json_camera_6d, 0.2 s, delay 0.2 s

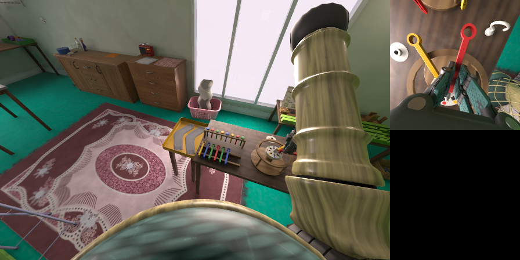R 600 132 846, 9 71 70, -34 68 -64, 11. Base. Head -8 46. Camera 872, 0 -69 -72
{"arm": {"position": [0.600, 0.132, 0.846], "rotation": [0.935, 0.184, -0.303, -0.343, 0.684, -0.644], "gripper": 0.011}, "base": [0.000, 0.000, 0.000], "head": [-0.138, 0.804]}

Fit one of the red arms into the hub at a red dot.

{"arm": {"position": [0.599, 0.143, 0.857], "rotation": [0.934, 0.179, -0.308, -0.343, 0.685, -0.642], "gripper": 0.000}, "base": [0.000, 0.000, 0.000], "head": [-0.135, 0.805]}
